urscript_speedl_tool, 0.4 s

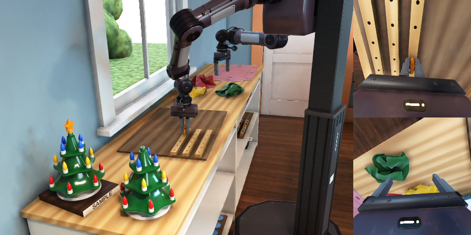R 252 462 1978, 0 100 0, -64 0 -77, 110. L 13 586 1391, 0 100 1, -96 0 28, 12. Base. Camera 626, -1 35 94, 100 4 0

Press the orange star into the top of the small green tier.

speedl(in_tool([0.000, 0.000, 0.000, 0.00, 0.00, 0.00]), a=5) # right
rq_move(0) # right
speedl(in_tool([0.105, -0.004, -0.103, 0.00, 0.00, 0.00]), a=5) # left
rq_move(254) # left
set_base([0.000, 0.000, 0.000])
